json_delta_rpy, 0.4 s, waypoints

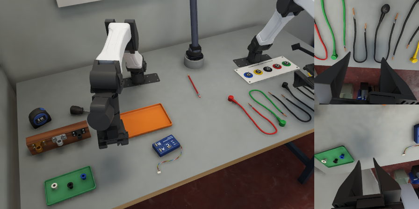R 482 -465 100, 23 -7 -97, 0 100 -7, 32. L 397 294 114, -2 1 -100, -2 100 1, 75. Camera 1023 -448 751, -71 17 -68, 26 97 -2

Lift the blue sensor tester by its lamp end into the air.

{"right": {"position": {"x": 50.6, "y": 97.1, "z": -39.6}, "rotation": {"roll": 2.5, "pitch": -2.9, "yaw": 0.3}}}
